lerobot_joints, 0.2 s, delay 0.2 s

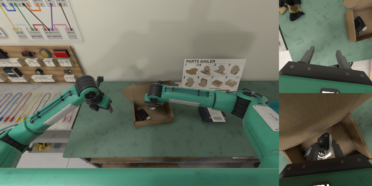R joints 63 29 -89 101 45 -82 89, 575 -91 92, 31 -7 -95, -22 -98 0, 41. L joints 36 40 -44 127 52 -107 42, 470 186 201, 16 -6 -99, -32 -95 0, 67. Torso joints 712. Base. Head 0 50. Camera 133 1 738, 64 0 -77, 0 -100 0
{"right_j1.pos": 62.6, "right_j2.pos": 28.8, "right_j3.pos": -89.1, "right_j4.pos": 101.5, "right_j5.pos": 45.4, "right_j6.pos": -82.0, "right_j7.pos": 89.1, "right_grip.pos": 37, "left_j1.pos": 35.6, "left_j2.pos": 39.9, "left_j3.pos": -44.5, "left_j4.pos": 127.0, "left_j5.pos": 51.6, "left_j6.pos": -107.2, "left_j7.pos": 42.4, "left_grip.pos": 61, "t1.pos": 712.2, "forward.pos": 0.0, "left.pos": 0.0, "turn_left.pos": 0.0, "pan.pos": 0.1, "tilt.pos": 50.0}

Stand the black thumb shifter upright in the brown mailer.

{"right_j1.pos": 59.4, "right_j2.pos": 27.4, "right_j3.pos": -91.6, "right_j4.pos": 95.8, "right_j5.pos": 41.8, "right_j6.pos": -76.3, "right_j7.pos": 88.7, "right_grip.pos": 28, "left_j1.pos": 35.6, "left_j2.pos": 39.9, "left_j3.pos": -44.5, "left_j4.pos": 127.0, "left_j5.pos": 51.6, "left_j6.pos": -107.2, "left_j7.pos": 42.4, "left_grip.pos": 61, "t1.pos": 711.9, "forward.pos": 0.0, "left.pos": 0.0, "turn_left.pos": 0.0, "pan.pos": 0.1, "tilt.pos": 50.0}
